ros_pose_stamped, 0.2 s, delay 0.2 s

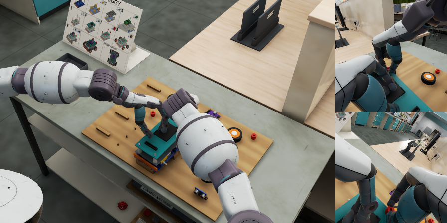R 873 -33 890, 6 3 -100, 96 26 7, 2, tips 18 41 152, 25 72 155, 9 55 79. L 772 24 895, -14 -44 -89, -94 34 -3, 30, tips 21 -33 153, 34 -83 154, 9 -83 154. Base. Camera 111 -545 1905, 54 42 -72, 61 -79 0
right_pose: {position: {x: 0.8728, y: -0.0328, z: 0.8901}, orientation: {x: 0.609, y: 0.792, z: 0.031, w: 0.014}}
right_gripper: {position: 0.0024}
right_thumb: {thumb_x: 0.0178, thumb_y: 0.0407, thumb_z: 0.1524}
right_index: {index_x: 0.0248, index_y: 0.0716, index_z: 0.1545}
right_middle: {middle_x: 0.0088, middle_y: 0.0554, middle_z: 0.0786}
left_pose: {position: {x: 0.7720, y: 0.0241, z: 0.8945}, orientation: {x: 0.555, y: -0.797, z: 0.147, w: 0.188}}
left_gripper: {position: 0.0297}
left_thumb: {thumb_x: 0.0215, thumb_y: -0.0331, thumb_z: 0.1528}
left_index: {index_x: 0.0336, index_y: -0.0831, index_z: 0.1544}
left_middle: {middle_x: 0.0090, middle_y: -0.0832, middle_z: 0.1545}
base: {forward: 0.0000, left: 0.0000, turn_left: 0.000}

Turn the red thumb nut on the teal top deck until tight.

right_pose: {position: {x: 0.8740, y: -0.0324, z: 0.8892}, orientation: {x: 0.662, y: 0.749, z: 0.028, w: 0.017}}
right_gripper: {position: 0.0000}
right_thumb: {thumb_x: 0.0325, thumb_y: 0.0777, thumb_z: 0.1364}
right_index: {index_x: 0.0309, index_y: 0.0382, index_z: 0.1384}
right_middle: {middle_x: 0.0088, middle_y: 0.0555, middle_z: 0.0786}
left_pose: {position: {x: 0.7717, y: 0.0241, z: 0.8808}, orientation: {x: 0.557, y: -0.795, z: 0.137, w: 0.197}}
left_gripper: {position: 0.0350}
left_thumb: {thumb_x: 0.0214, thumb_y: -0.0321, thumb_z: 0.1533}
left_index: {index_x: 0.0336, index_y: -0.0833, index_z: 0.1544}
left_middle: {middle_x: 0.0080, middle_y: -0.0927, middle_z: 0.1591}
base: {forward: 0.0000, left: -0.0001, turn_left: 0.000}
